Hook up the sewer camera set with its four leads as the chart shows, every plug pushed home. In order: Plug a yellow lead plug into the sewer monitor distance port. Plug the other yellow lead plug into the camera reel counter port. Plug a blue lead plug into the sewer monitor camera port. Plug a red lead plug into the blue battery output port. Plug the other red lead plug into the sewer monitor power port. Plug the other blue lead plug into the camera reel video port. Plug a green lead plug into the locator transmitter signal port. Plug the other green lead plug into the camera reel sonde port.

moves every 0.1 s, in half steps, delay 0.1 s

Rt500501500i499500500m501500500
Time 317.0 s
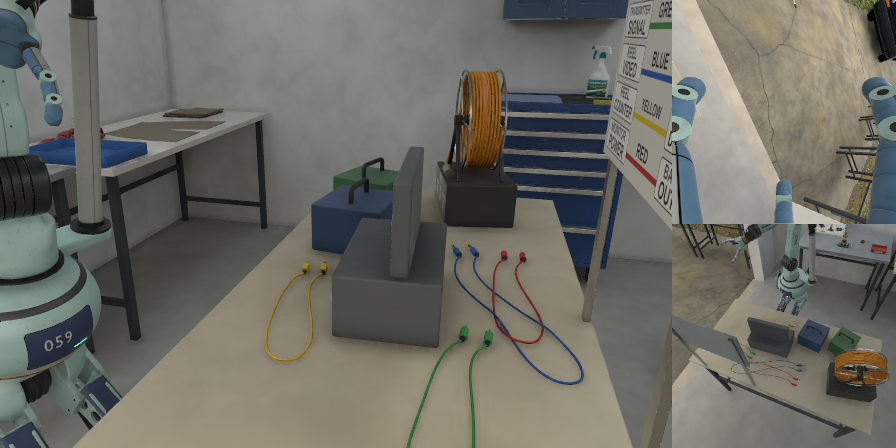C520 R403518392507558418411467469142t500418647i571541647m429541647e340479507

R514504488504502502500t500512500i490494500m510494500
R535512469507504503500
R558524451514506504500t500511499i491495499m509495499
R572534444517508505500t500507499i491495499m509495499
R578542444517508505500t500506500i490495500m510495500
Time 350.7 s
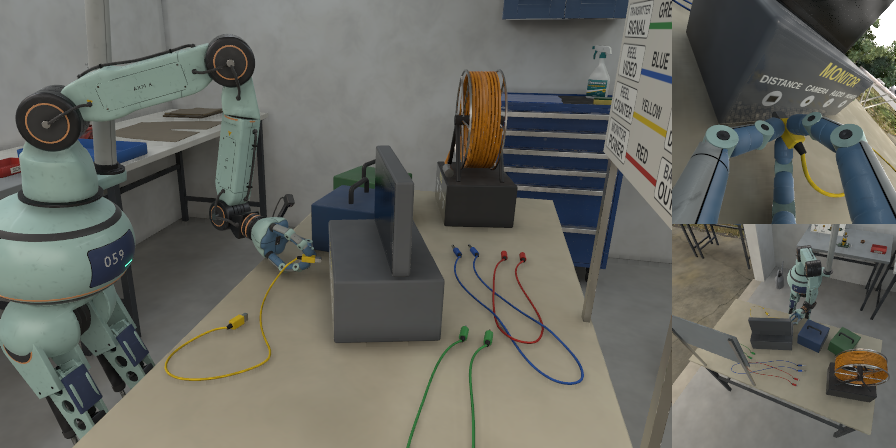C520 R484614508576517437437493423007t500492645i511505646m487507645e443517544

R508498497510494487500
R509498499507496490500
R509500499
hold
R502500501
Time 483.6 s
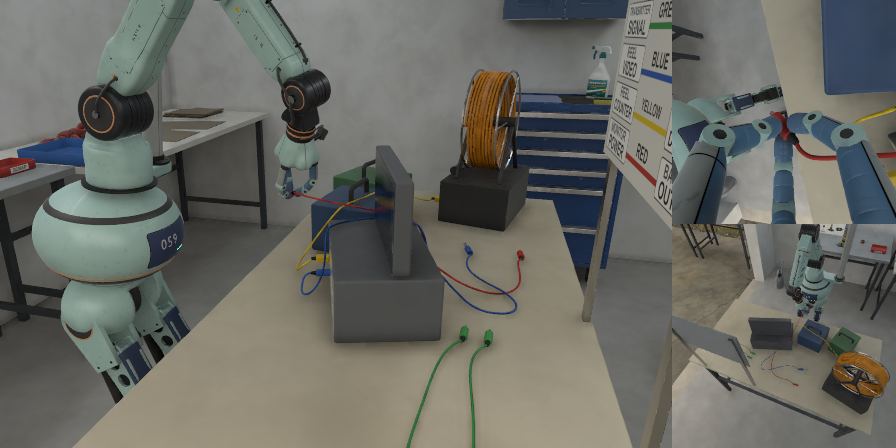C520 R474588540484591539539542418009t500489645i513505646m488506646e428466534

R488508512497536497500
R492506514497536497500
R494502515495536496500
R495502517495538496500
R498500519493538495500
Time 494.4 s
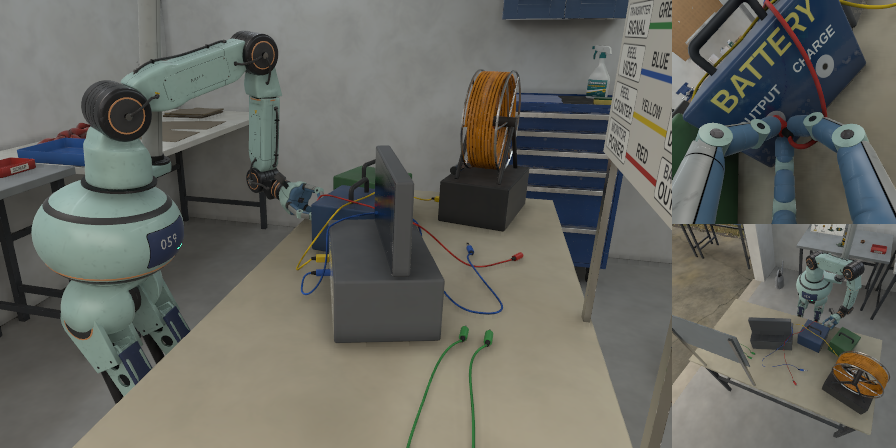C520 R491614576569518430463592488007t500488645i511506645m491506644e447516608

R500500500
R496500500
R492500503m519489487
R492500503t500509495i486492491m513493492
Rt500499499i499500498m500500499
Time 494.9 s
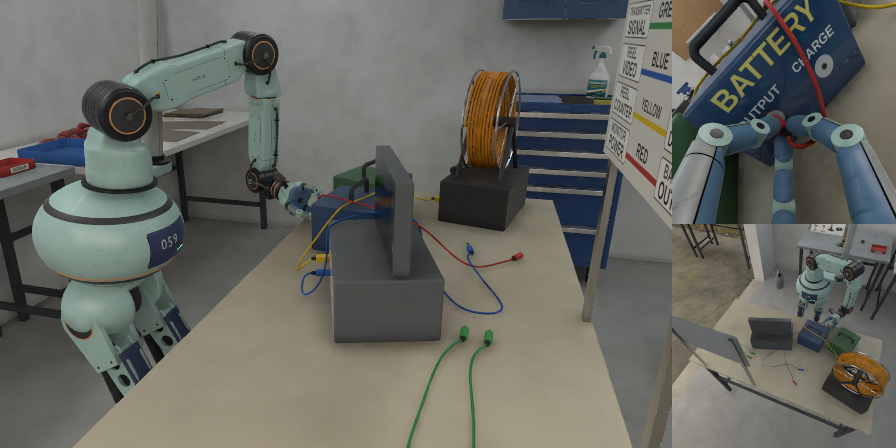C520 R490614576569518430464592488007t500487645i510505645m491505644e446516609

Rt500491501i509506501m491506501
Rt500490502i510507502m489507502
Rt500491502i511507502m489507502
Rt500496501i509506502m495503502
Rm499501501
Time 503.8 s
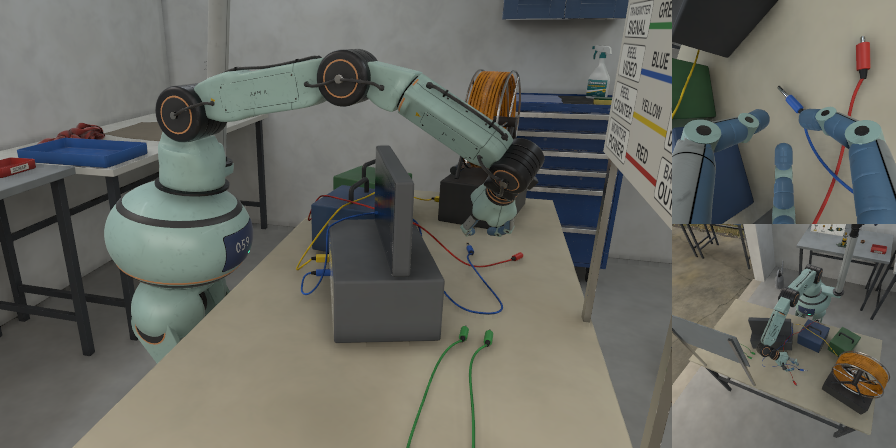C520 R578605524497570571501571430032t500476647i521512647m479512647e506523511

R495548528501490498500
R497530523500498500500
hold
hold
hold
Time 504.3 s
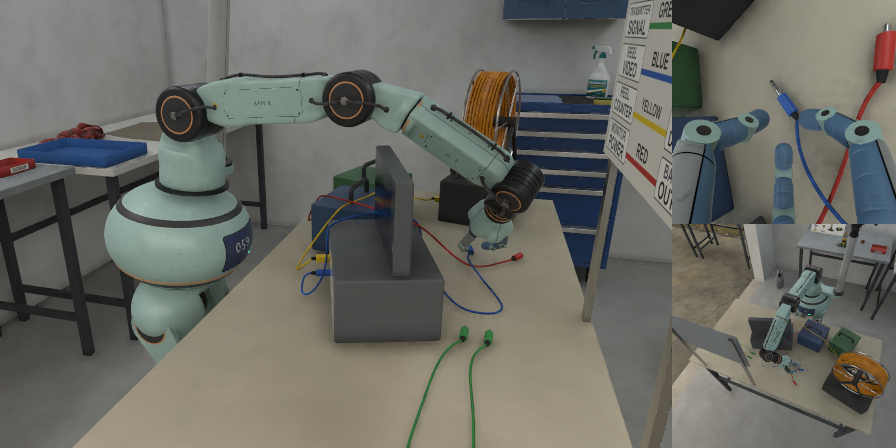C520 R577614528493570571507572431032t500476647i521512647m479512647e508533512

R501502522500510500500
R502504540500518500500
R501506539500522500500
R498510525500522500500
R499512513
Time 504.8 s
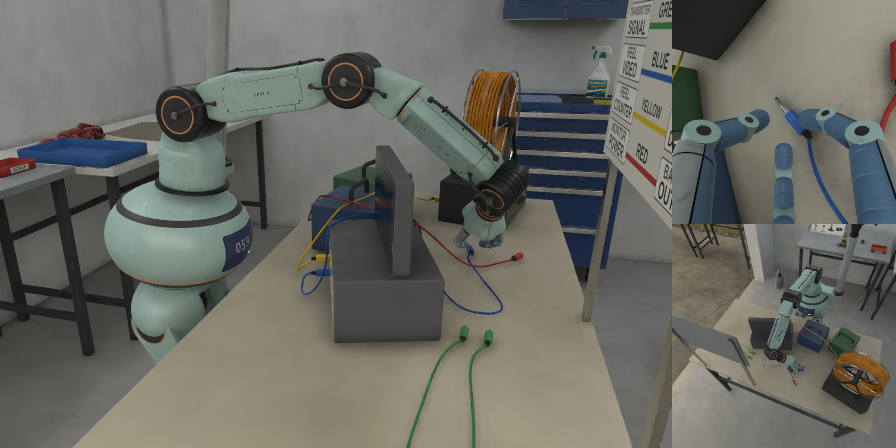C520 R577615535502569572498572431032t500476647i521512647m479512647e508525514

R499514506500504500500
R501520503
R500522500
R500522500
R500518500
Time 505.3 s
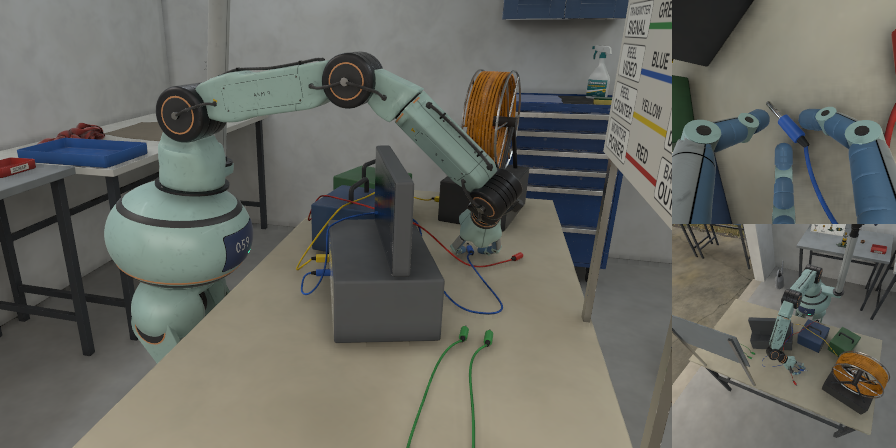C520 R577620536505569572495572431032t500476647i521512647m479512647e508525515

Rm500501500
R499506502
Ri500504501m500504501
Rm500505501
Rt500506500i495501501m505501501
R501506503i491498501m509498501
R501508503t500506500i491498501
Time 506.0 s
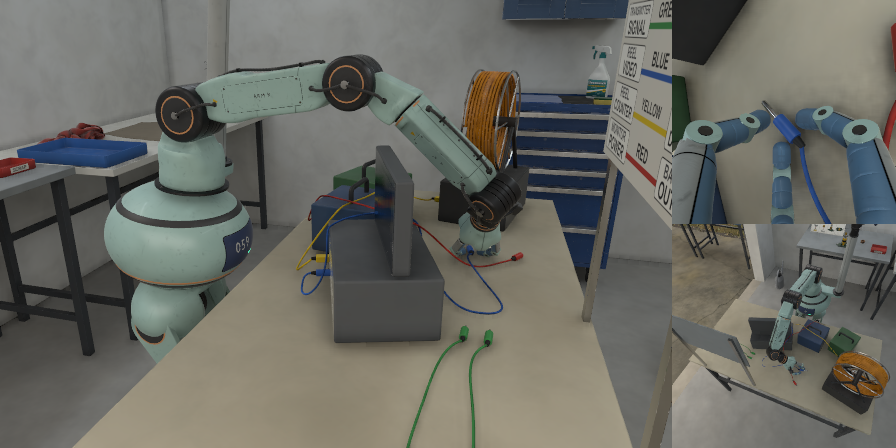C520 R577621536505569572495572431026t500479647i519508646m481508646e508526515

Rt500506499i495500500m505500500
R500506500t500502499i498501499
R500508500t500504498i495499497m505500497
Rt500506497i491498496m509498496
R499506502i491498496
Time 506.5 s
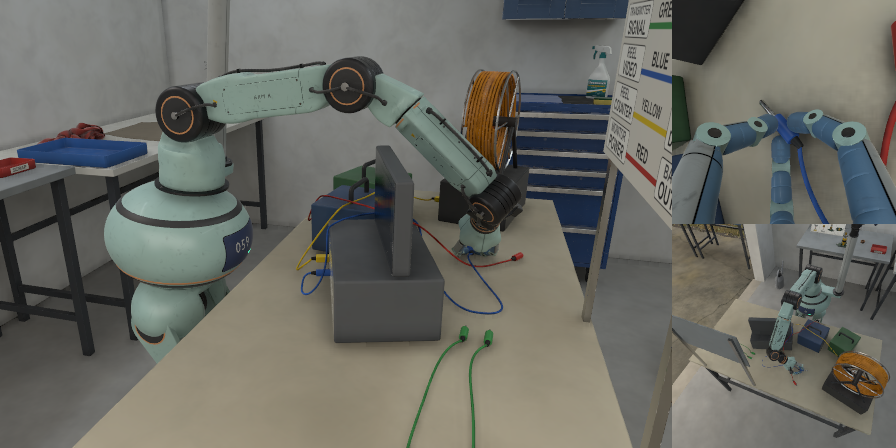C520 R577622536505569572495572431012t500486645i513504645m487504645e508527515

R499506502
Rt500503499
Rm508500497
hold
Ri491500497
R500496500
R500486500
R502476501t500502499i491499496
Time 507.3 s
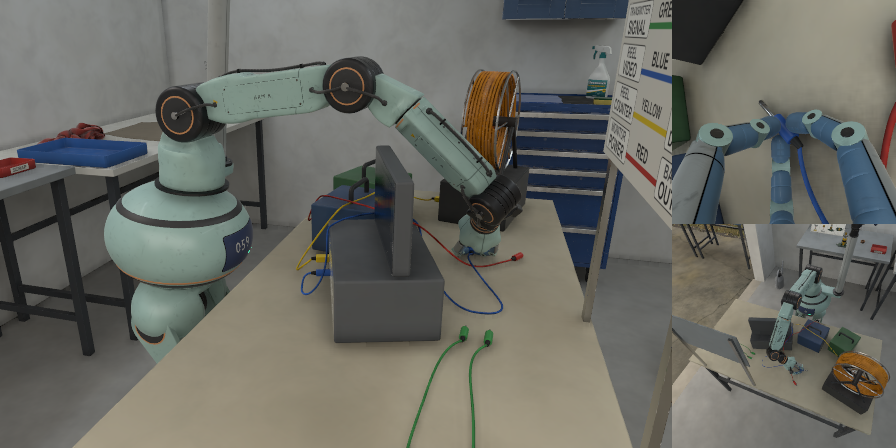C520 R577622536505569572495572431009t500488645i513504645m488504645e508527515

R500468500i491498495
R499458502t500500499m509498496
R500454500
R500470500i491498496m509499496
R500490500
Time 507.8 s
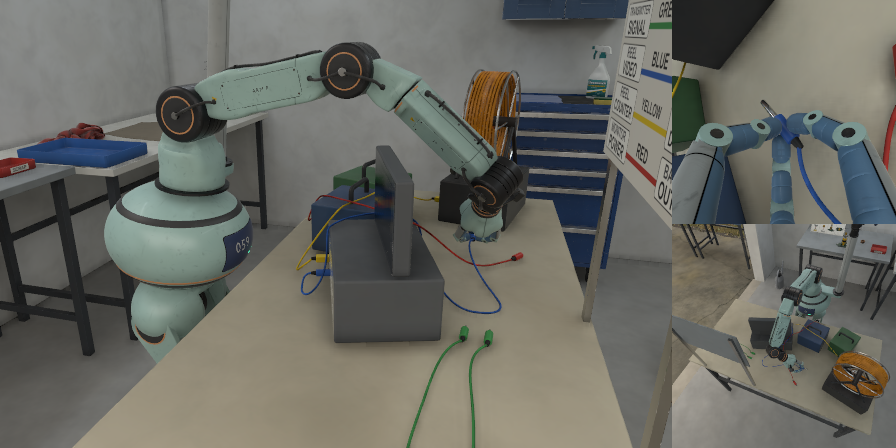C520 R577613536505570572495572431009t500489644i513504645m488504645e507519515

hold
R500500500
R502500496500502500500t500500501
R518496484500514500500
R534492471500528500500
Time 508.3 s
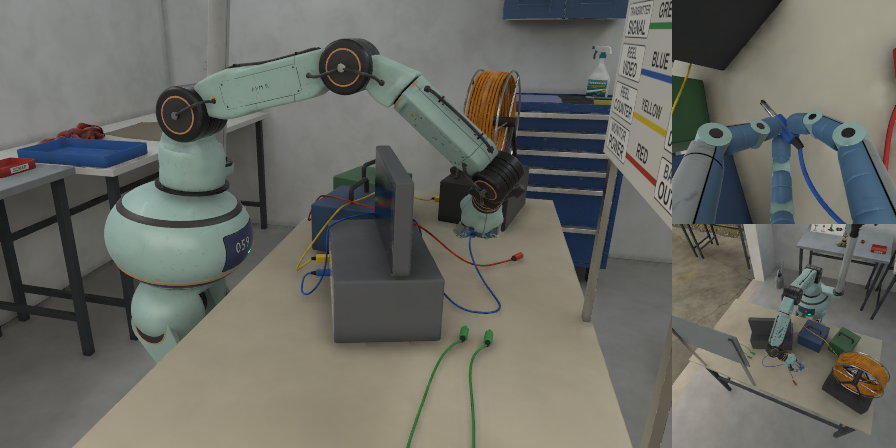C520 R577611536505570572495572431009t500489644i513504645m488504645e507518515

R541490465498534499500
R544490464499536497500
R545492467501536498500m510499496
R544496469500536500500
R542502472498536499500
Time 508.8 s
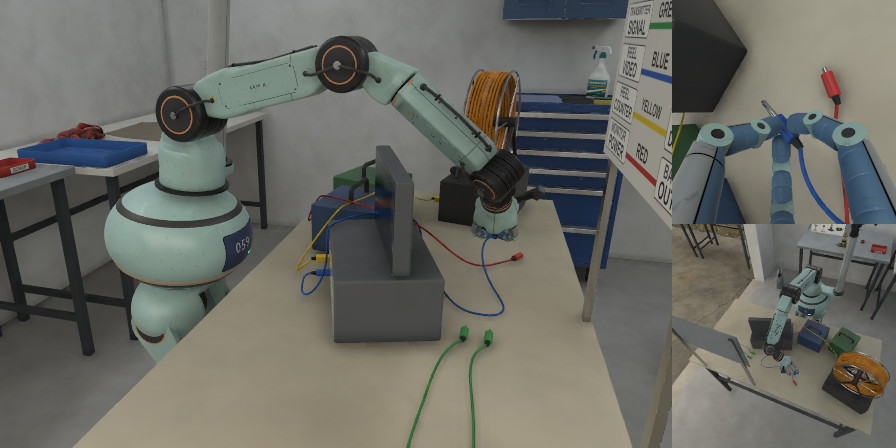C520 R590609526529570566472572436009t500489645i513504645m488504645e505517512

R543508477499536497500i490498496
R543512481501536498500
R542516483500536500500
R539518486500536500500
R538518488500536500500m510499495
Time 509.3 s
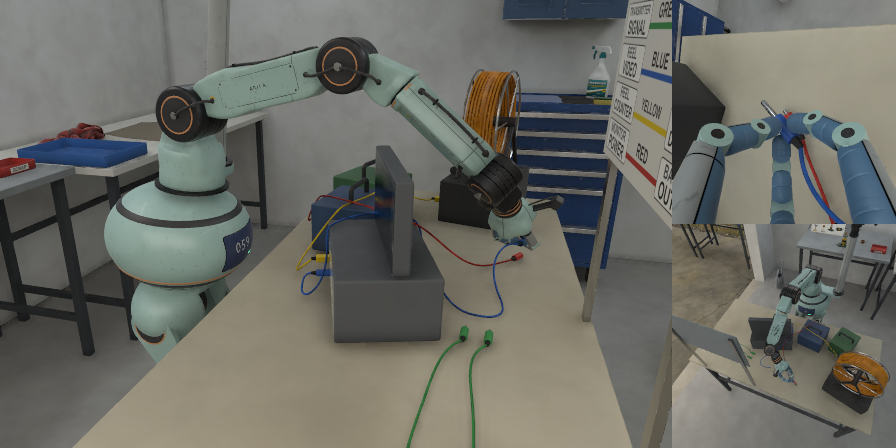C520 R602611520547570554454572448009t500489645i513504645m488504645e506518513

R539520490500534500500
R534522491501532498500
R522524494501520498500
R507526499m510500496
R502526501498502499500
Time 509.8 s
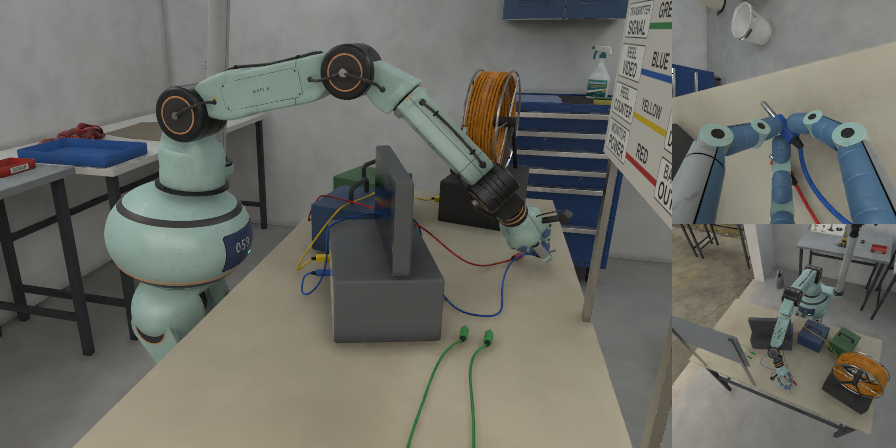C520 R611617517560569539441572463009t500489645i513504645m488504645e507521516

R500520500i490498495
R500510500
hold
hold
R499502502t500499500
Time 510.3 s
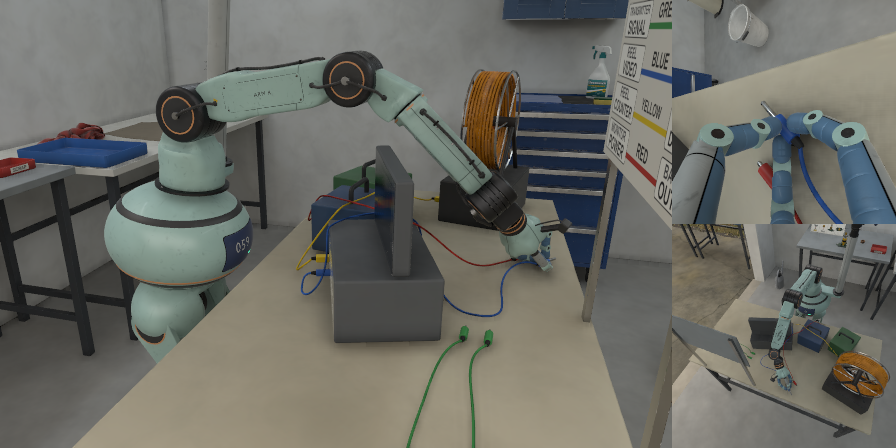C520 R611621517561569538441572463009t500489645i513504645m488504645e508524516

Ri492499496m507499497
R500502500t500499500i497500499m503500499
Ri501501500m499501500
Rt500497500i503502500m497502500
Rt500495500i504502500m496503500
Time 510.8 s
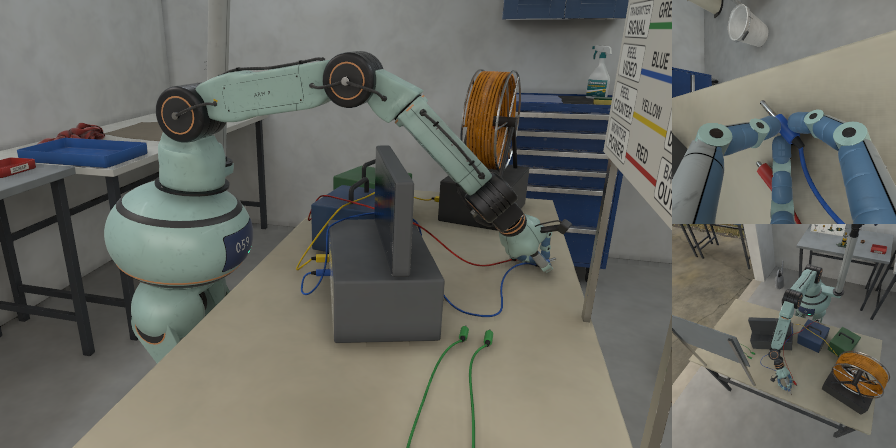C520 R611622517561569538441572463013t500487645i515505646m486505645e508524516

Rt500491501i507505500m493506500
Rt500492502i505505501m494505501
Rm496504501
R500500500t500497501i502504501m497504502
R500490500i502504501m497505502
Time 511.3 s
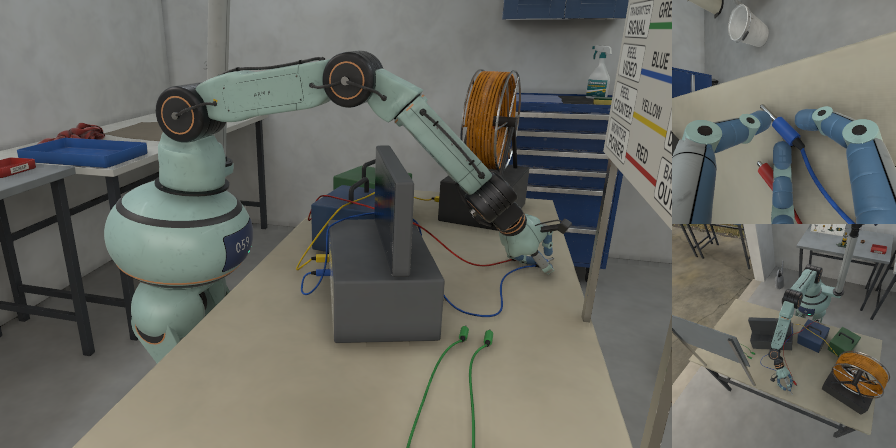C520 R611621517561569538441572463027t500478646i519509646m481509645e508524516

R498478499i502505501m497505502
R495470502501498498500t500499500i501502501m498502501
R492472503i500500501m500499500
R484480506503498499500i500499500
R475484507503496497500
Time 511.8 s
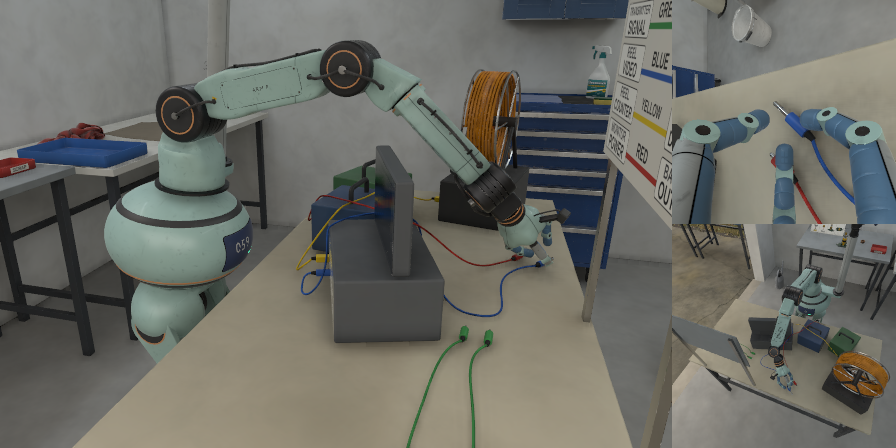C520 R610615518561569539442573463033t500476647i521513647m478513647e507519516

R467490510502496496500
R464492513502496496500
R459498515
R457502514503498499500
R460504513
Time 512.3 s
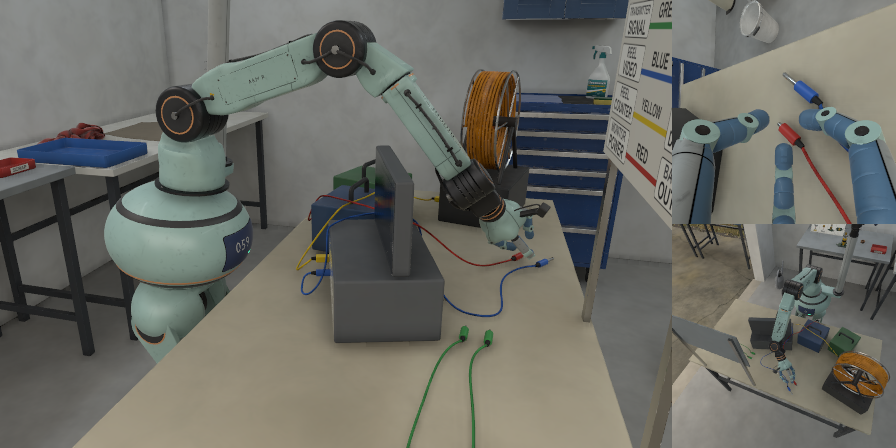C520 R600613521562566542446575463032t500476647i521512647m479512647e504511516

R467506512500498500500
R480502507
hold
hold
hold
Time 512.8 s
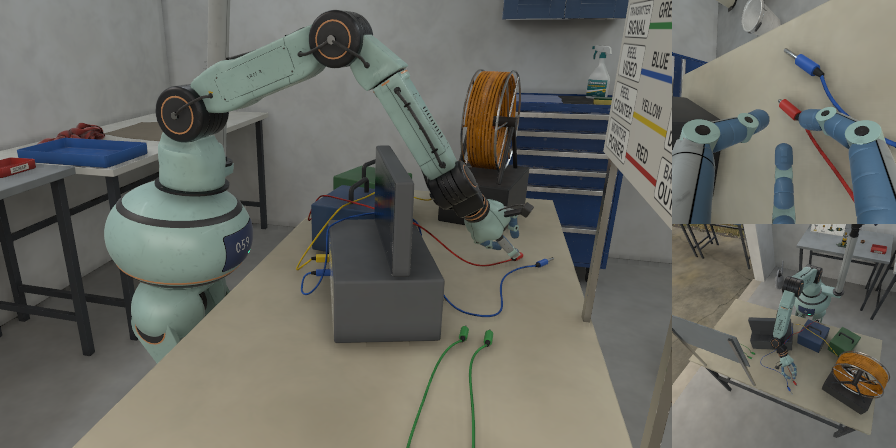C520 R594614523562566543446576463032t500476647i521512647m479512647e502506516

R521502511500488500500
R539506521500478500500
R532516516502484501500
R516520509
R505522504
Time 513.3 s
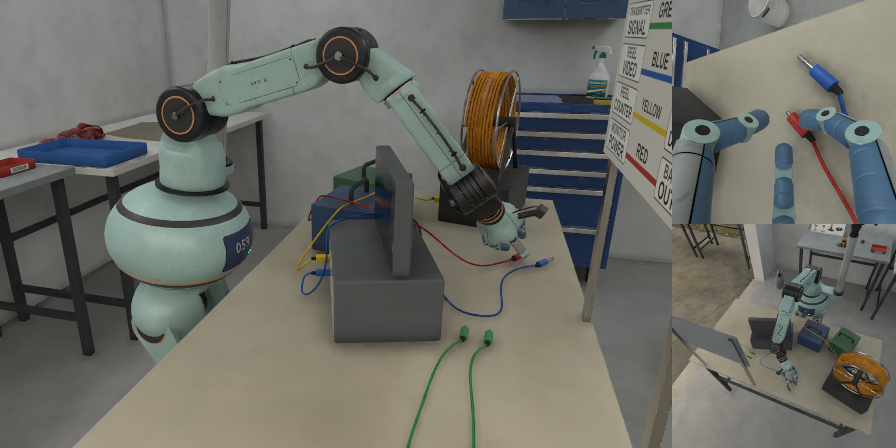C520 R600616526557566550450575457032t500476647i521512647m479512647e505513516

R502524501
R500524500
R500516500
R500510500
hold
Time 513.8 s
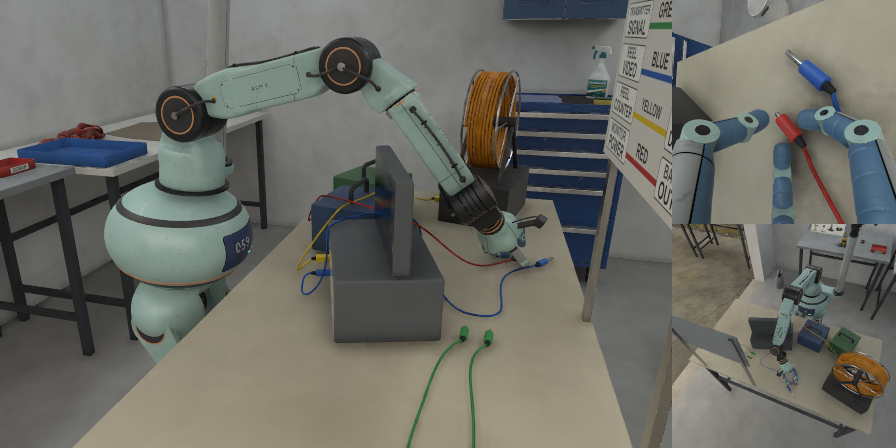C520 R600621526557565550450576458031t500476647i521510646m479510646e507518516

Rm500503500
Ri500504501m501504500
Rt500506500i495500501m506501501
Rt500503500i499502500m502502500
R500508500t500505498i494499498m506499498
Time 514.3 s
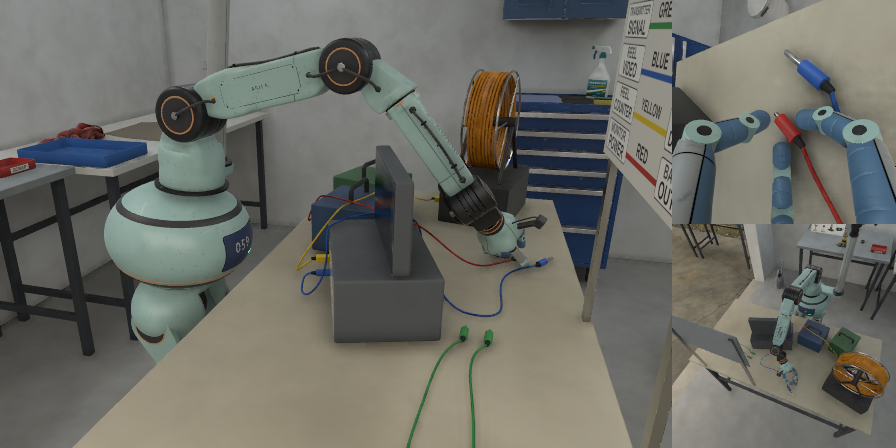C520 R600621526557565550450576458026t500479647i519509646m481509646e507518516

R500508500t500508497i490496496m510497496
R500508500i490497497m510497497
R500506500
R500506500
hold
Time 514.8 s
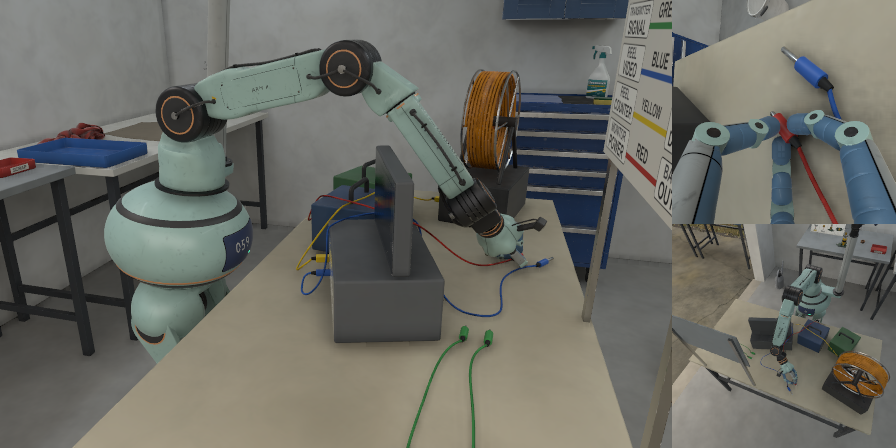C520 R600622526557565550450576458010t500487644i513504644m487504644e507519516

R502506501
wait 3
R501504503
R501494503
R501484503
R500474500
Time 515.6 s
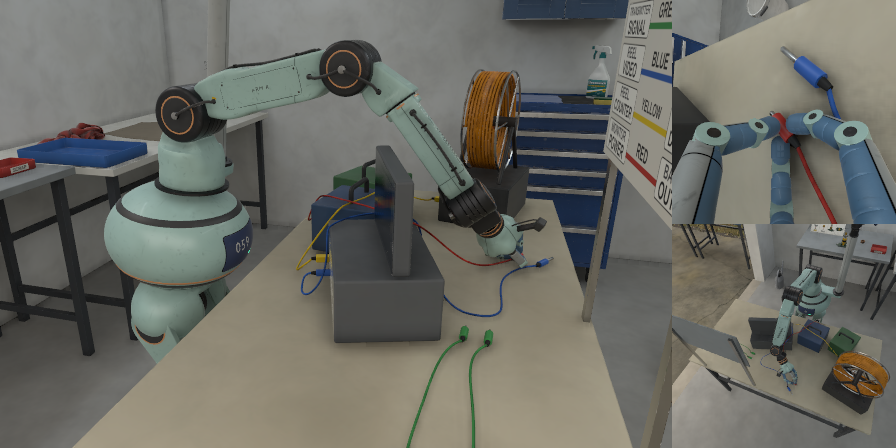C520 R600622526557565550450576458010t500487644i513504644m487504644e507519516

R498468499
R500458500
R500456500
R500470500
R500490500
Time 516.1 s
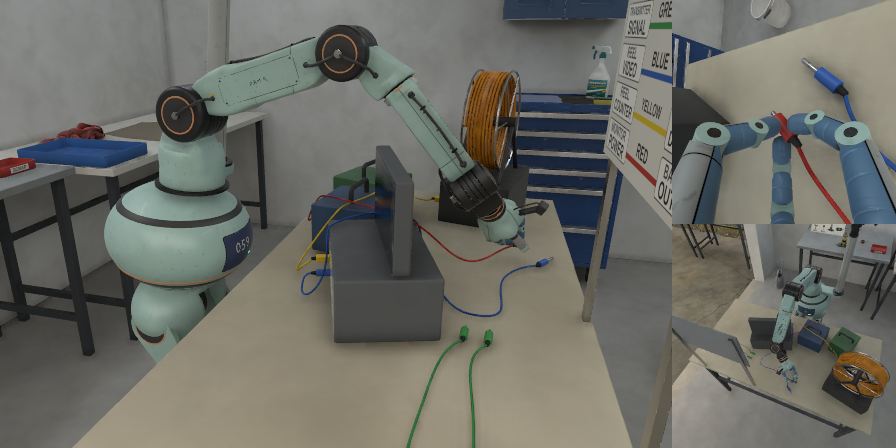C520 R600613527557565550450576458011t500488644i513505644m487505644e505512517

hold
R500500500
hold
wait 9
R476482505489502506500
R450464511479504513500
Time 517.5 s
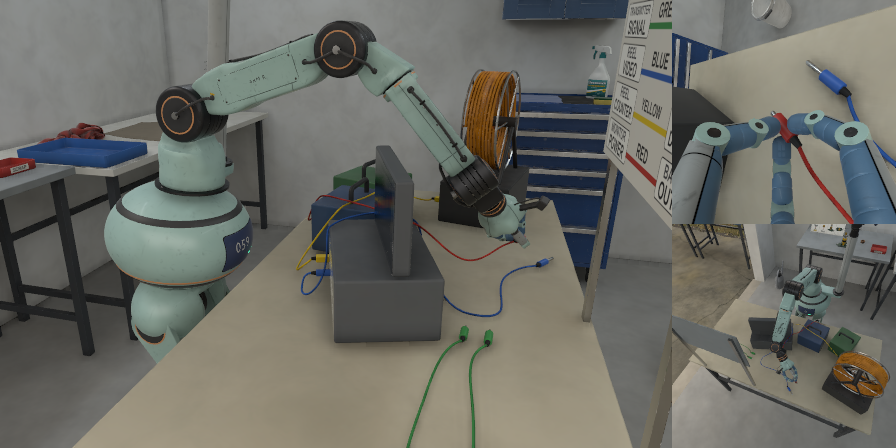C520 R599611526557566549450575457011t500488644i513505644m487505644e504511517

R430448516472506514500
R419446517470506515500
R412446519470506515500
R407448519470506513500
R404452520476506511500
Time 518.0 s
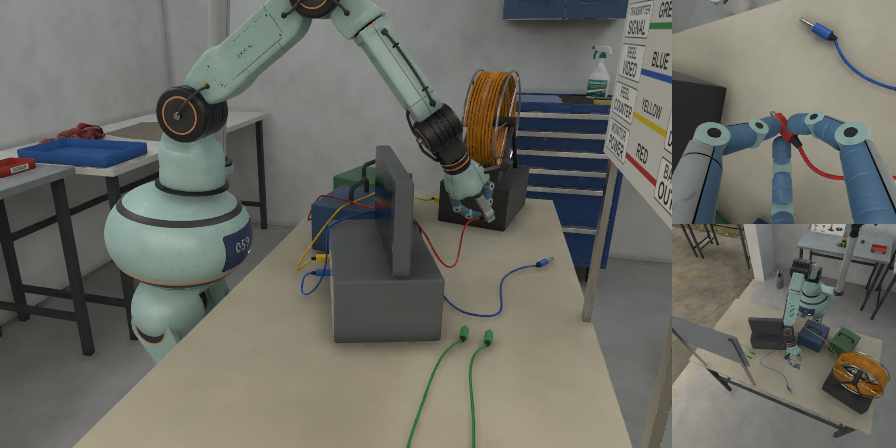C520 R576596530549584524438553442011t500488644i513505644m487505644e488479529

R403456519479504508500
R401460519483502508500
R400462516490500509500
R398464515496498509500
R397468517501496509500
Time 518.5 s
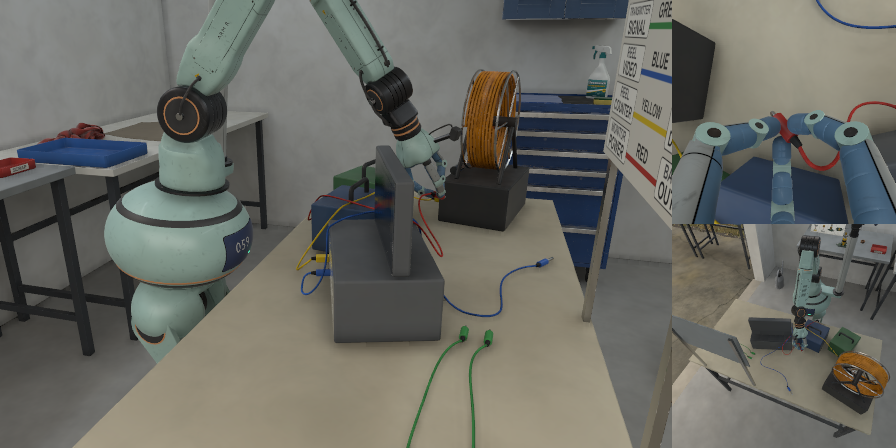C520 R552586534545588512434542437011t500488644i513505644m487505644e471465536

R398474520504496510500
R397478517508496512500
R395480505510494513500
R396480495512494514500
R397478482514494513500
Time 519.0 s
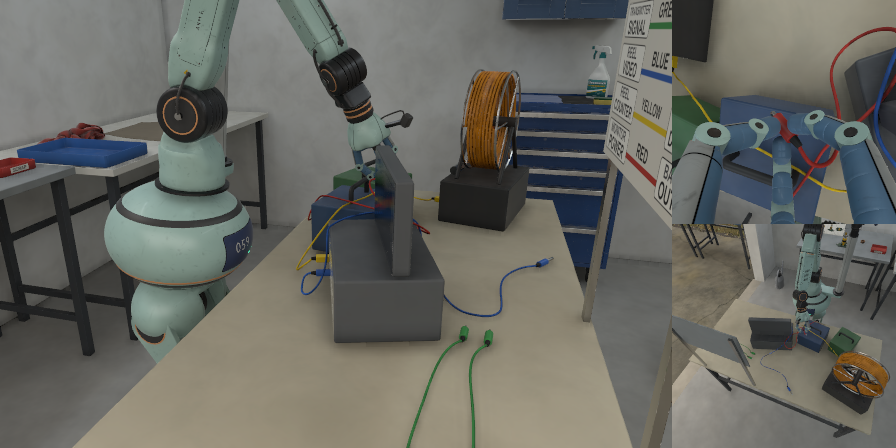C520 R523579538536591519434540437011t500488644i513505644m487505644e449454539

R400480468514494513500
R401488458515496515500
R406500451516496518500
R416524447516496518500
R426550444518498519500
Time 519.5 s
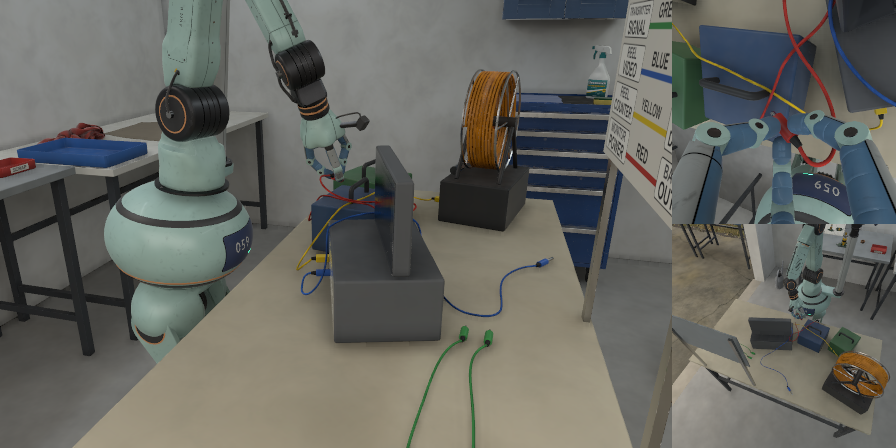C520 R497576528525591533431541440011t500488644i513505644m487505644e436451540

R433560437519506512500
R441558429516514504500
R447546425508522497500
R456534420505528489500
R466516422500530485500
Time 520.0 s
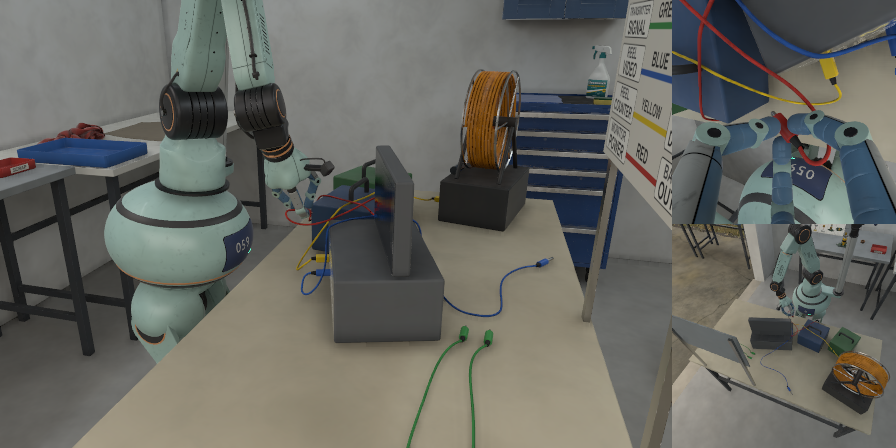C520 R481589510527586543424546455011t500488644i513505644m487505644e447457521

R475502426496532483500
R482492429494532482500
R486490425493530480500
R493496414493530480500
R501504405493530482500
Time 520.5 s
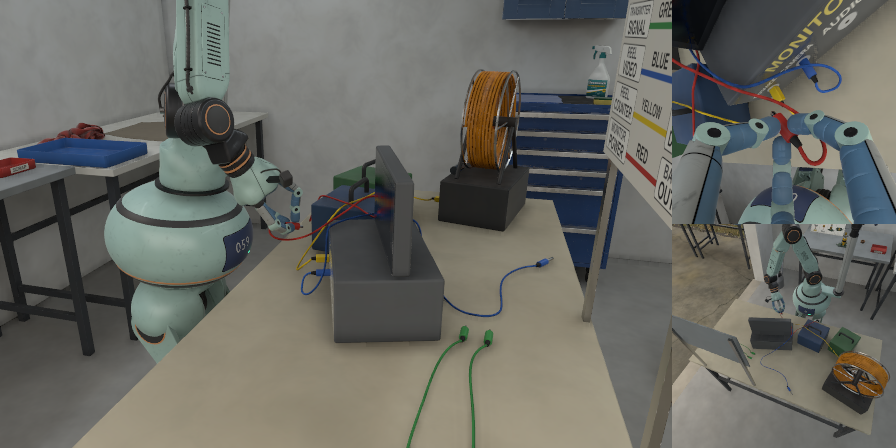C520 R476589489553580530423560476011t500488644i513505644m487505644e441460509

R506508398493530482500
R508510399493528482500
R510508406492526483500
R509506417493522486500
R508504431494518489500
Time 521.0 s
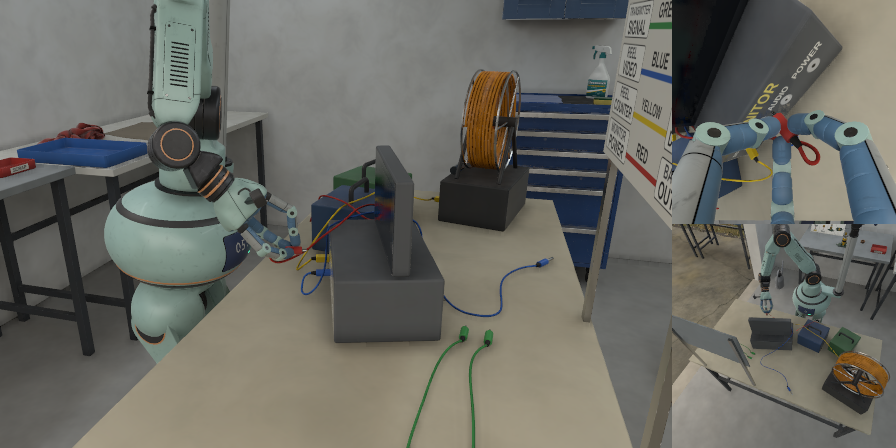C520 R479590462570571510430571491011t500488644i513505644m487505644e437467494

R505504448496514490500
R503502473
hold
R502498501498502499500i495499498
hold
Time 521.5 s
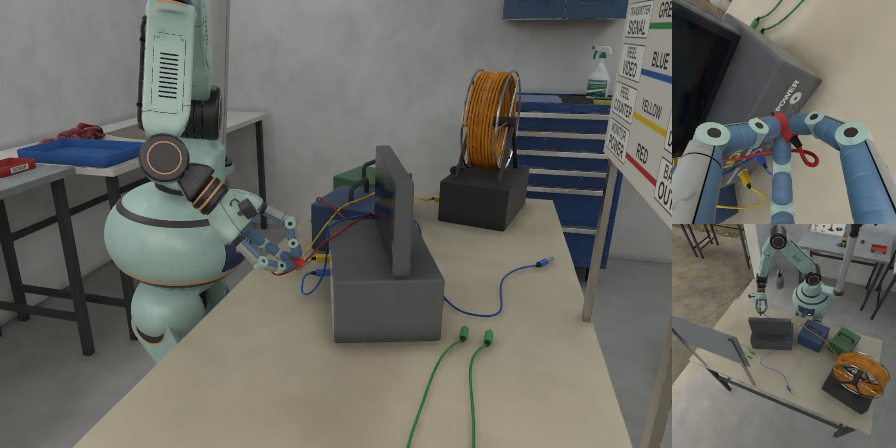C520 R480591452574567502433574495011t500488644i513505644m487505644e436471489

R500500500
hold
hold
hold
hold
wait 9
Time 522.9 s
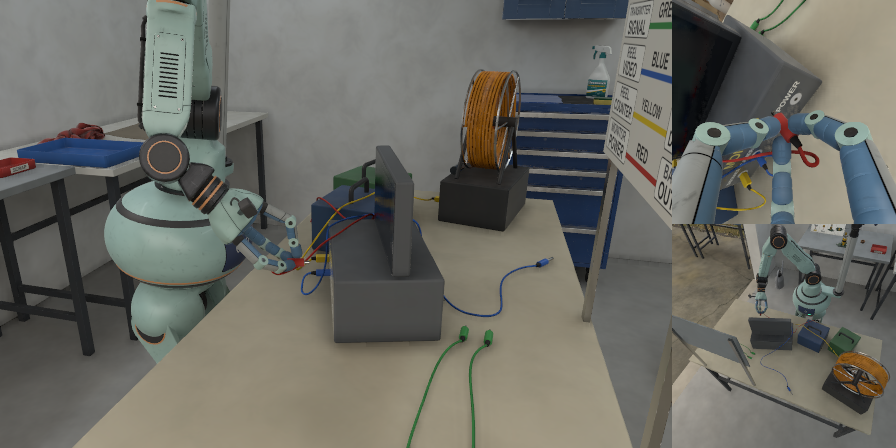C520 R480591452575567502434575495011t500488644i513505644m487505644e436471489

hold
hold
hold
hold
hold
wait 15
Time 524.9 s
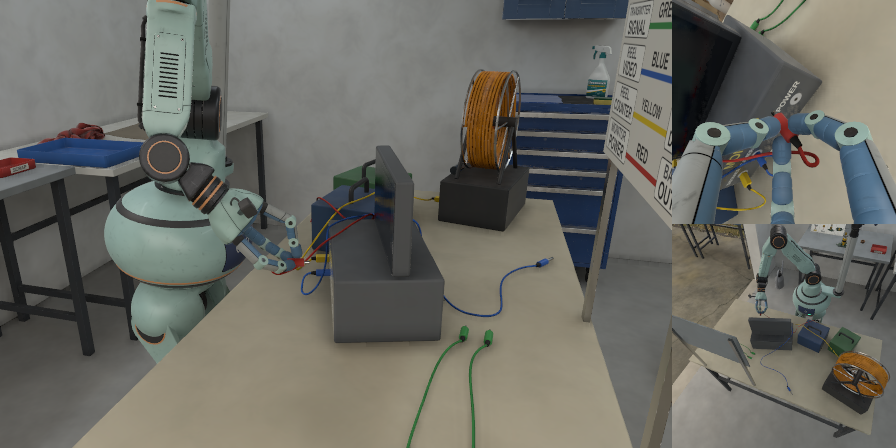C520 R480591452575567502434575495011t500488644i513505644m487505644e436471489

hold
hold
hold
hold
hold
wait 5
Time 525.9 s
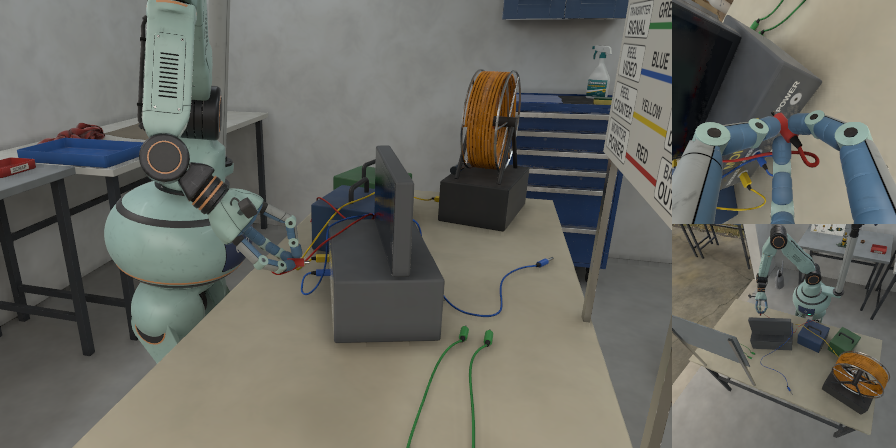C520 R480591452575567502434575495011t500488644i513505644m487505644e436471489

hold
hold
hold
hold
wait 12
R519500502
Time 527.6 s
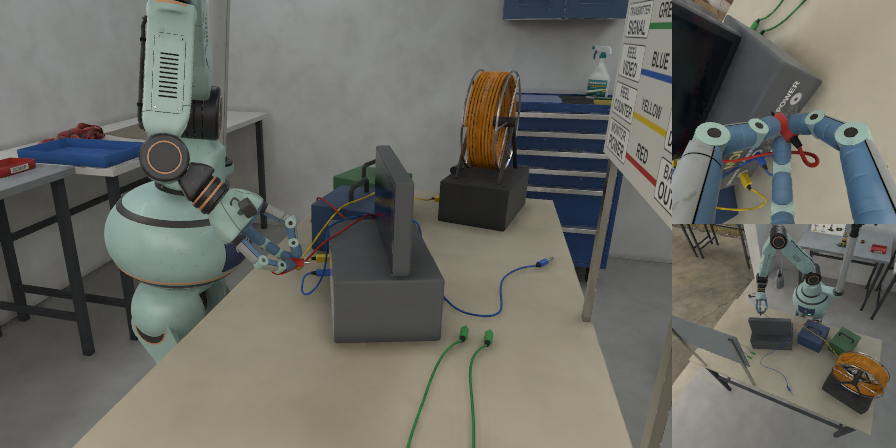C520 R480591452575567502434575495011t500488644i513505644m487505644e436471489

R537500500499498502500
R543500501
R543500501
R543500501498500499500
R541500500
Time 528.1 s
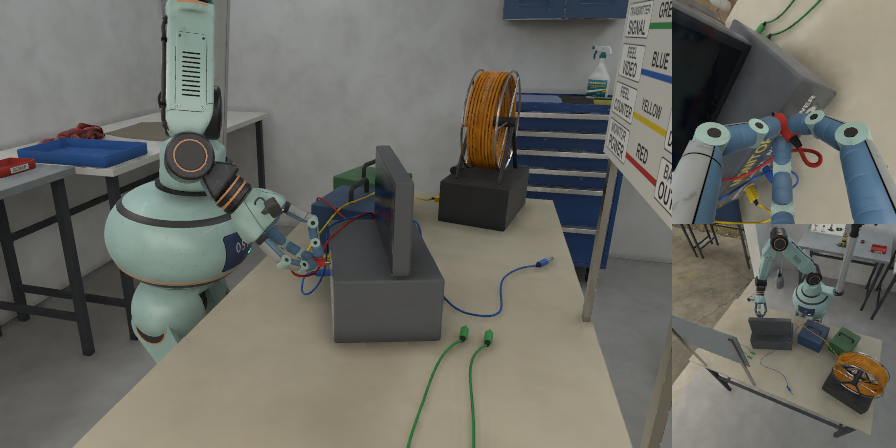C520 R490591452574567502433574494011t500488644i513505644m487505644e441471490

R530504500
R519512502
R508514501
R503512499
R500512500
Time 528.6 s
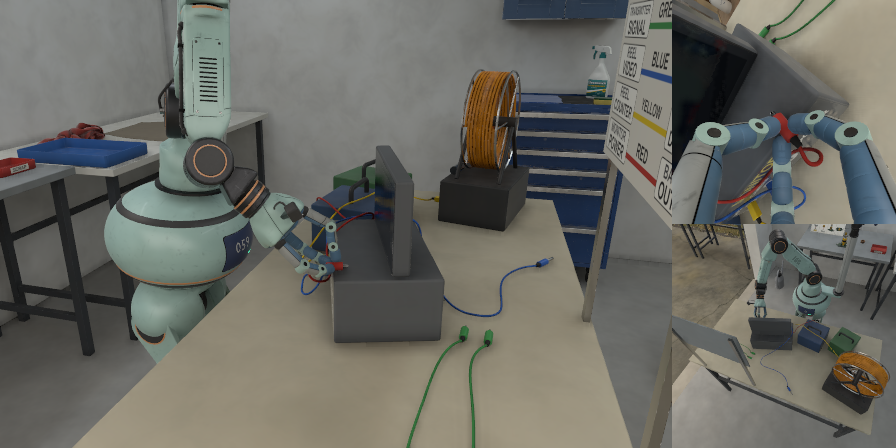C520 R496593453574567502433574493011t500488644i513505644m487505644e445473490

R500512500
R500514500i495501499
R500514500i495503499m504502499
Rm504503499
Rt500501500i498505501m501505501
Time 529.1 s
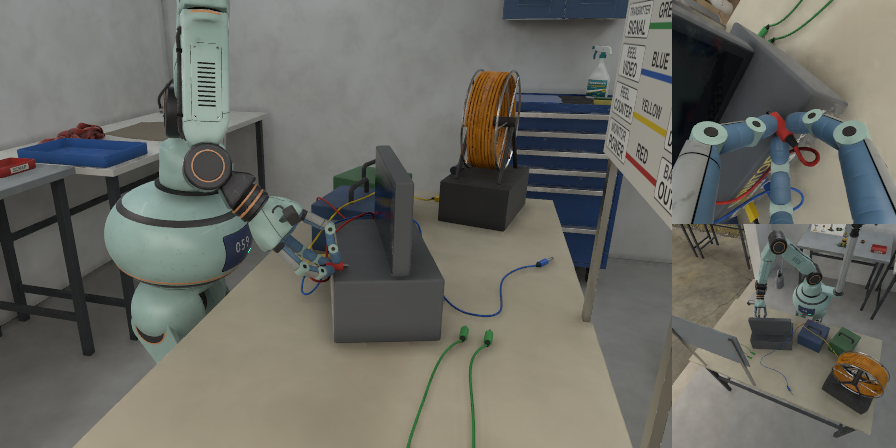C520 R496594453575566501434575493012t500485644i513503644m487503643e446474488

R503512499
hold
hold
R504516500t500503499i499504500
R504518502
Rt500502500i497503500m503503500
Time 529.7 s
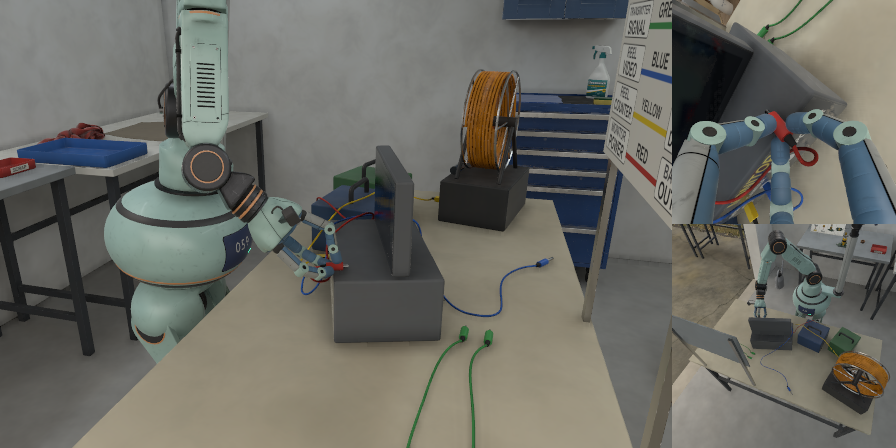C520 R495595453575566501434575493013t500483645i513503644m487503644e446474488

R506512501
R506504501
R506496501
R506488501
R500482500t500503500i496497498m504498498
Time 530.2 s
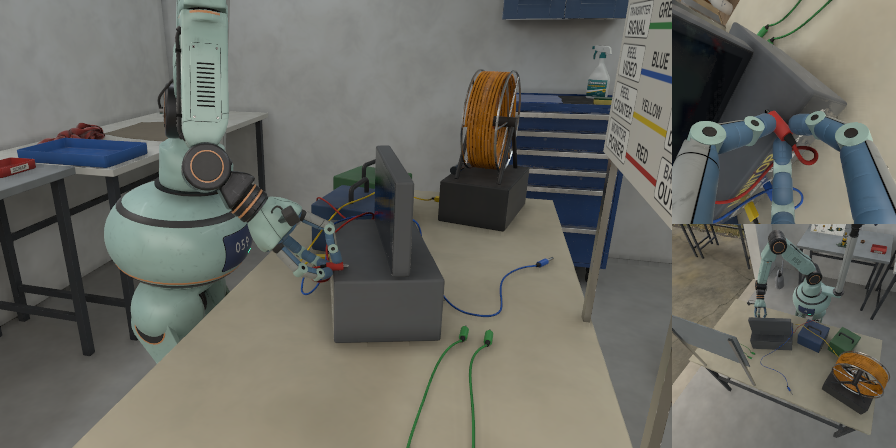C520 R495594453575567502434575494014t500484645i513507645m487506644e445474488

R476486501t500504499i495497498m505498498
R451498499t500505498i493497497m507497497
R440526498t500506498i492497497m508497497
R440554498502500496500t500506498i491496496m509496496
R464574498504502484500t500506497i490495494m510496495
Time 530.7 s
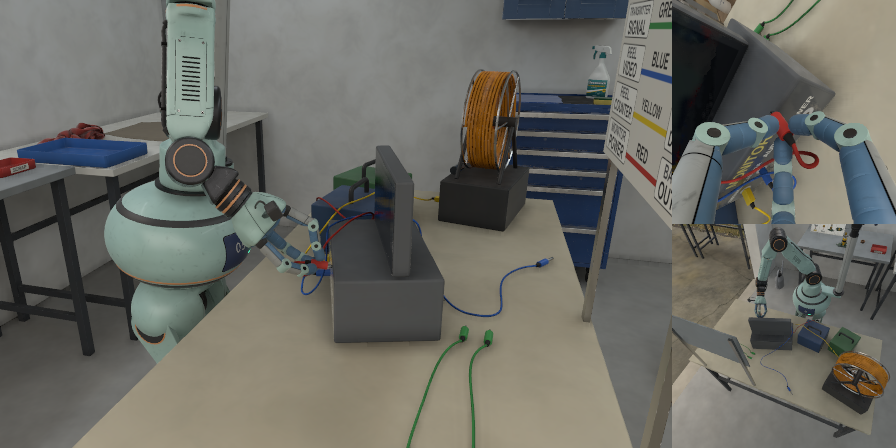C520 R487594453574567501433574493011t500487645i512506645m488506644e441473488

R490582498506502476500t500506497i489495494m511495494
R509574499505504472500t500507496i488494493m512495493
R515556500504504471500i488495494
R511530500502502481500t500508497i488494494m512494494
R504510502
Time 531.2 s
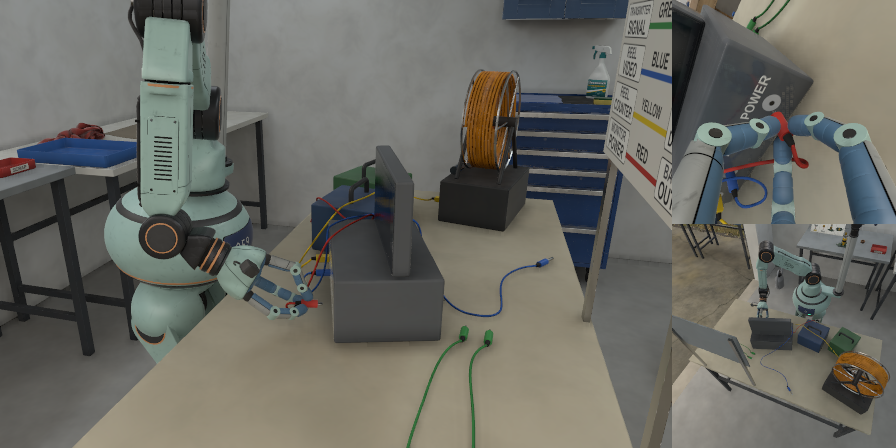C520 R485612452587550502450587499010t500488644i512506645m488506644e437496467

hold
Rt500508496m513494494
Ri488493493m513494493
R500500500497500497500
R502502501496500494500
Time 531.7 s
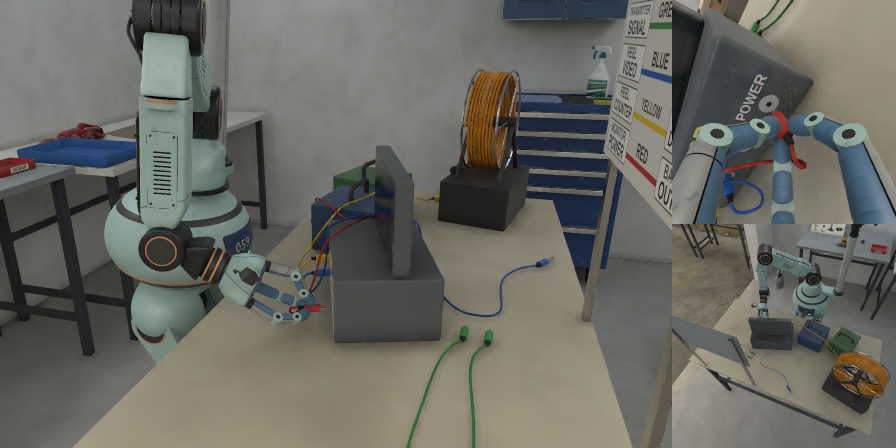C520 R485613452588547502453588499010t500488645i511506645m488505645e437498465

R506502501498498495500
R509500499t500509496
R506500501m513494493
hold
Ri487493493
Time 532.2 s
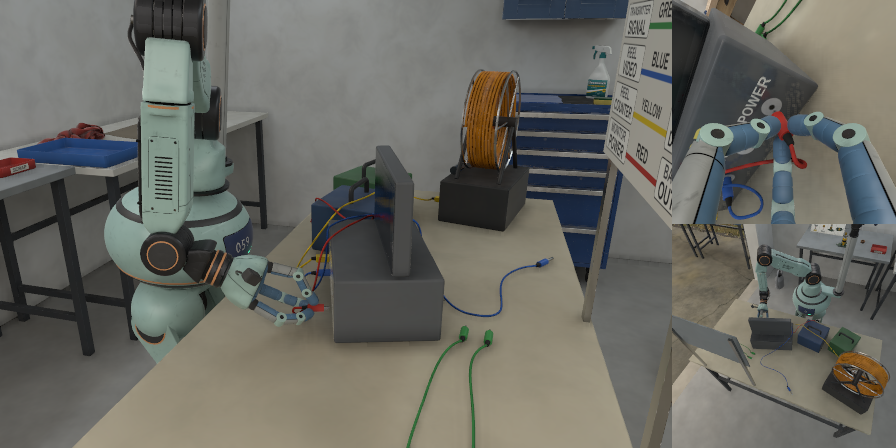C520 R487613453590544502456590497009t500488645i512506645m488505645e438500464

hold
hold
R503500499499500497500
R505500498498500495500
R507500499498500495500
R509500499
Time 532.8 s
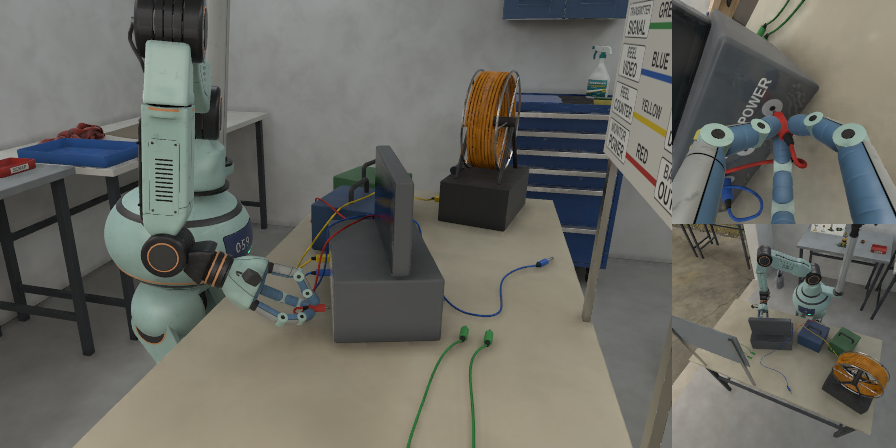C520 R487613452590543502457590496009t500488645i511506645m488505645e438501464

R509500499
R506500501
R504500500
hold
hold
